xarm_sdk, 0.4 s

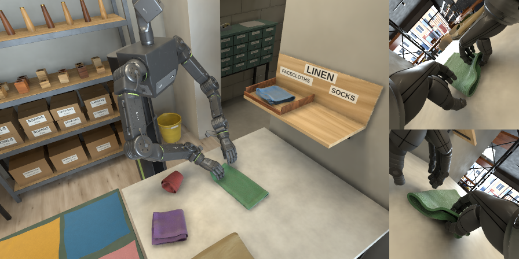R 460 -158 20, 43 3 -90, 90 -12 42, 22, tips 13 24 104, 18 57 105, 3 60 105, -11 55 102, -23 57 92. L 471 -65 43, 17 -19 -97, -65 72 -26, 45, tips 13 -10 104, 18 -68 105, 3 -68 105, -11 -69 102, -24 -70 92. Base. Camera 756 -932 907, -38 72 -58, 90 42 -8
right.set_servo_cartesian([459.6, -157.7, 19.8, 154.8, -4.2, 84.6])
right.set_gripper_position(233)
right.move_thumb(12.9, 23.8, 103.9)
right.move_index(17.7, 57.1, 104.8)
right.move_middle(3.1, 59.8, 105.0)
right.move_ring(-10.7, 55.4, 102.2)
right.move_little(-23.4, 56.9, 92.1)
left.set_servo_cartesian([471.2, -64.5, 43.2, -165.0, -0.2, -137.9])
left.set_gripper_position(477)
left.move_thumb(12.7, -10.4, 104.3)
left.move_index(17.8, -68.3, 105.1)
left.move_middle(3.3, -68.3, 105.2)
left.move_ring(-10.8, -69.1, 102.3)
left.move_little(-23.6, -70.4, 92.0)
base.move(0.0, 0.0, 0.0)

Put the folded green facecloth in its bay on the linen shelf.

right.set_servo_cartesian([459.0, -157.1, 17.9, 155.7, -4.6, 88.6])
right.set_gripper_position(128)
right.move_thumb(12.9, 27.8, 104.5)
right.move_index(17.7, 52.5, 104.9)
right.move_middle(3.0, 51.6, 105.1)
right.move_ring(-10.6, 50.9, 102.2)
right.move_little(-23.4, 52.5, 92.1)
left.set_gripper_position(481)
left.move_thumb(12.8, -10.1, 104.3)
left.move_index(17.7, -68.1, 105.1)
left.move_middle(3.3, -67.8, 105.3)
left.move_ring(-10.8, -68.9, 102.4)
left.move_little(-23.6, -69.7, 92.0)
